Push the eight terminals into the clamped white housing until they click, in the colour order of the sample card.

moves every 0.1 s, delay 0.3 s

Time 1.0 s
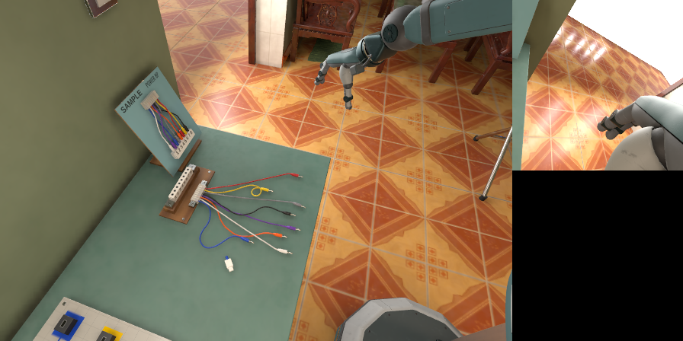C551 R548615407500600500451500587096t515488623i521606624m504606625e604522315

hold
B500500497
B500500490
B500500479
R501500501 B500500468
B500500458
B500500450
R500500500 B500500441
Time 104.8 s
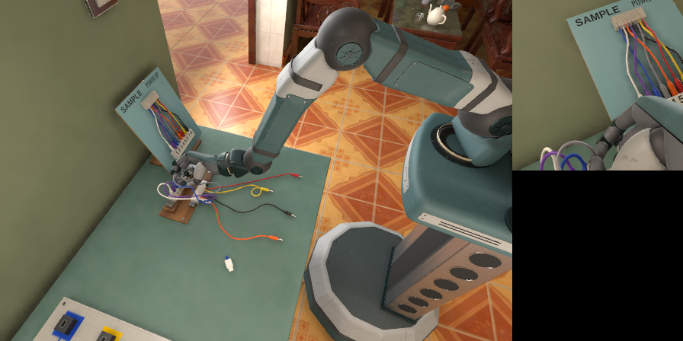C551 R443660370426544450441492581000t519539605i519552607m506545563e535562371

hold
R502507501
R501503501
R500500500
R500499500
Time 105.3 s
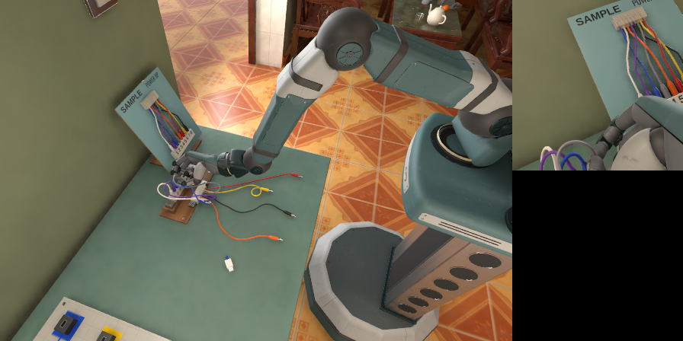C551 R443661370426545450441492580000t519539604i519552607m506545563e535562371

R500499500
hold
hold
Rt503521486i505481485m500500501
Rt501510495i502493493m500499505
R500500500t499495500i499508499m500498507
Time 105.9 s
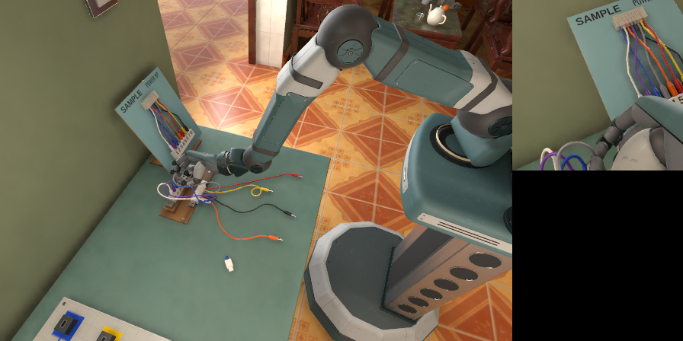C551 R443660370426546450441493581000t518539605i519552607m506545563e536561371

Rt499489502i498513500m500501507
R500500500t499488503i498514501m500500506
Rt500491501i499508501m500500505
Rt500498500m500500502
Ri500499500m500500501
hold
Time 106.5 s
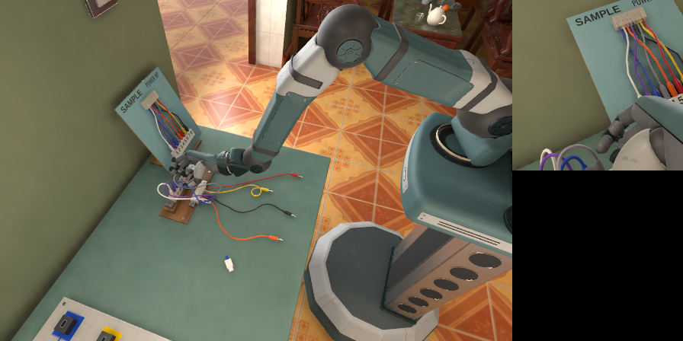C551 R443660370426545450441493581011t517528607i517566608m506544572e535561371

hold
R501499500
R503496501
R506492504
R510490507500501500500
R513486510499502499500
R513480512498503497500
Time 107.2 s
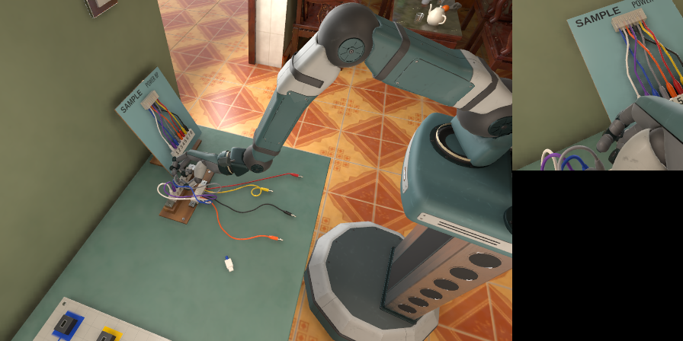C551 R444659370426545450441493581012t518528607i517566608m506543574e536560371

R512477510497503494500
R513479505495503491500
R514485500493503489500
R515491495491503487500
R516495490490503486500
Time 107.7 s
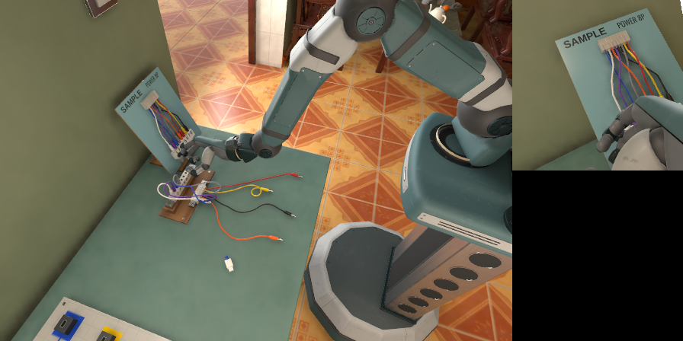C551 R450650375427548452445499583012t518528607i517566608m506543574e541550373

R517497487489504485500
R518497486489505484500
R519498486489506484500
R518498486489506484500
R518499485490506484500
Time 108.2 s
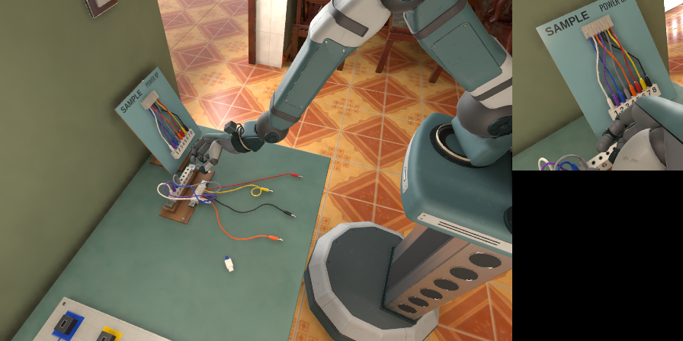C551 R459647370436555447453527584012t517528607i517566608m506543574e550537370

R519499485491506484500
R519499485492507484500
R518499485492508483500
R518499485493508483500
R519500486494508483500
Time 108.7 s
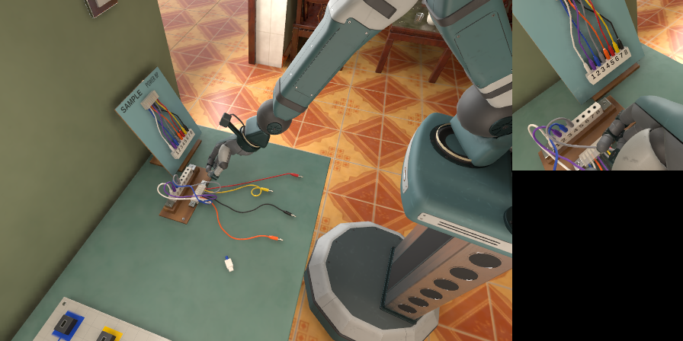C551 R469646363445561443474553581012t517528607i517566608m506543574e557529367

R520502485495508483500
R519503485496508482500
R519504485497508482500
R520505484498508482500
R520506484499508483500
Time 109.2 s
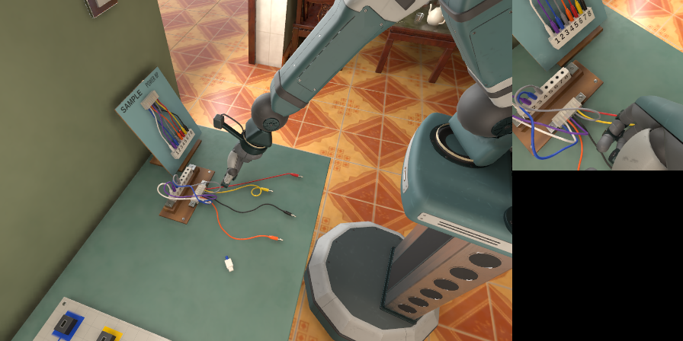C551 R479647355456569443504565576012t517528607i517566608m506543574e561526363

R520507484500508483500
R520508485501509482500
R520509485502509482500
R519510486504508482500
R518511486505508483500
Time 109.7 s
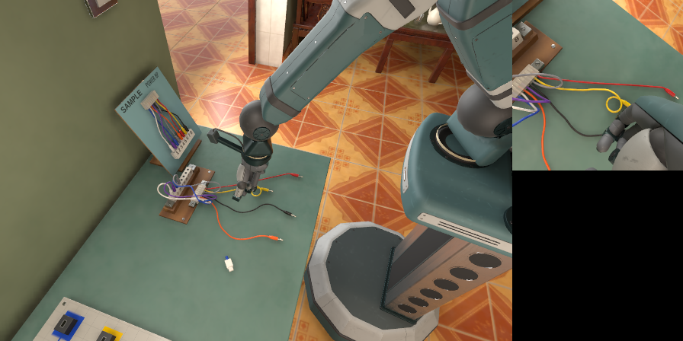C551 R490650347470579446535561571012t517528607i517566608m506543574e560527359

R517511487506508483500
R517511488507508484500
R516512488508508484500
R515512489508507485500
R513513491509506486500
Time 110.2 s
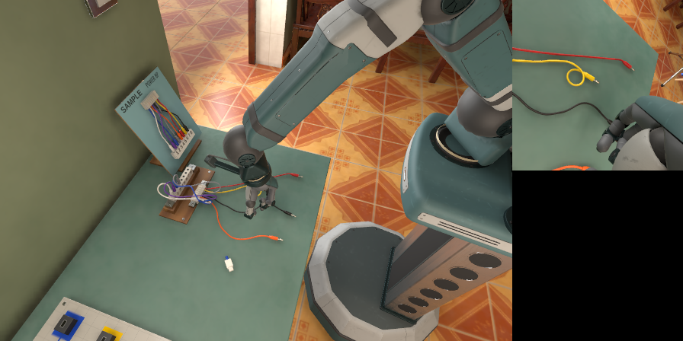C551 R500656340489589456562541567012t517528607i517566608m506543574e554533353

R511513493509506487500
R509514493508505489500
R508513494507504491500
R507512496506503492500
R505510497505503494500
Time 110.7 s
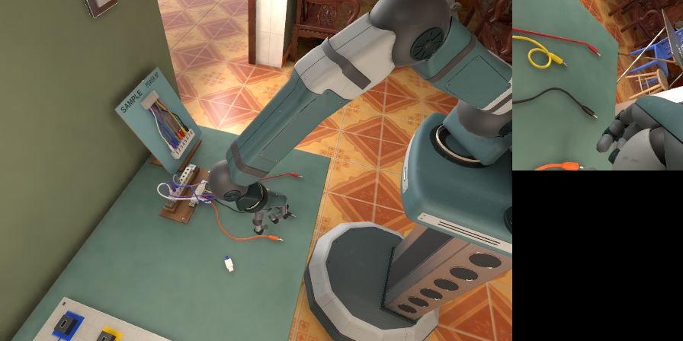C551 R507663335508595470577513562012t517528607i517566608m506543574e546545346

R503508498504502495500
R502505498503501497500
hold
hold
R501499501500500500500
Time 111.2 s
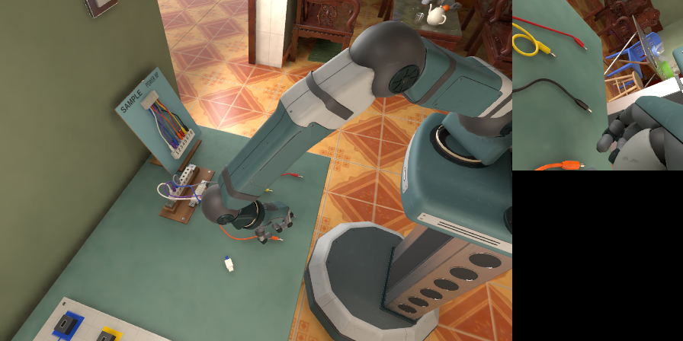C551 R511668333518596479581497559012t517528607i517566608m506543574e541554342

hold
R499504501
R498510501
R498515501
R498516501500501500500
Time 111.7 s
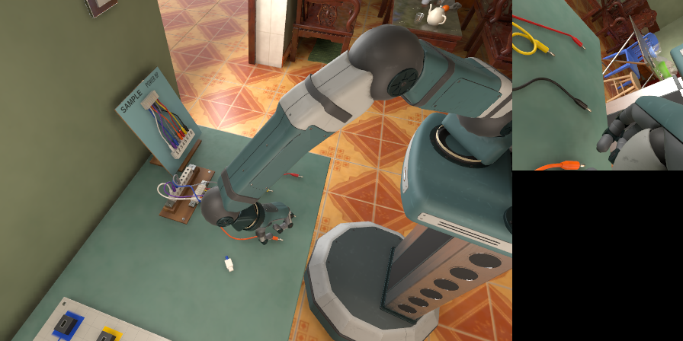C551 R511668333519596480581497558012t517528607i517566608m506543574e541555342

R498514501
R499511501
R499506501
hold
hold
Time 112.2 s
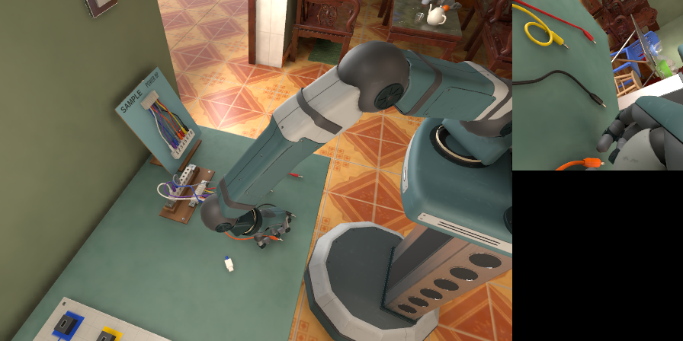C551 R510675334519596480582496558012t517528607i517566608m506543574e538561342

R501501500t501504500i501495500
hold
Ri501495500
Rt500503500i500495500
hold
Rt500502500i500496500
